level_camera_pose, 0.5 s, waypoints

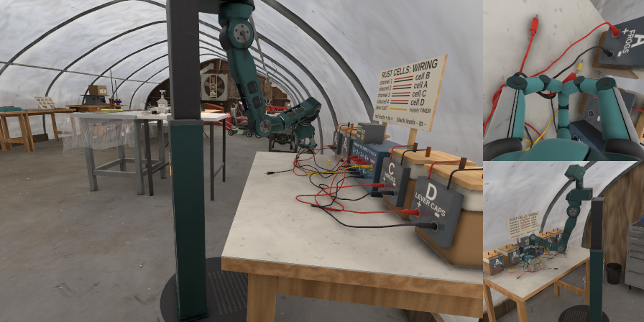R 363 233 1225, 47 78 42, 88 -37 -29, 2, tips 0 -11 136, 5 3 133, -9 5 137. Base. Camera 327, 1 25 97, 100 -2 0
R591558556547578542588463471002t500500500i500500500m500500500 B500500500

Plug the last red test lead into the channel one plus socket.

R595552526566575501552455428000t500507495i495497497m510494493
